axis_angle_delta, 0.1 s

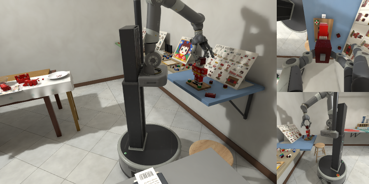R 415 169 1022, 13 -20 -97, 85 53 1, 41, tips 0 -33 175, 30 98 175, 0 30 178, -30 95 176. Base. Camera 209 -1232 1427, -19 87 -45, 98 18 -7

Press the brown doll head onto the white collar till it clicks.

position: 0.0 0.0 -0.7; rotation: 0.06 -0.07 1.00 0.3; gripper: 2.6; thumb: 0.0 2.3 -0.8; index: 0.0 0.0 0.0; middle: 0.0 -3.5 -1.4; ring: 0.0 0.0 0.0
base: 0.0 0.0 0.0
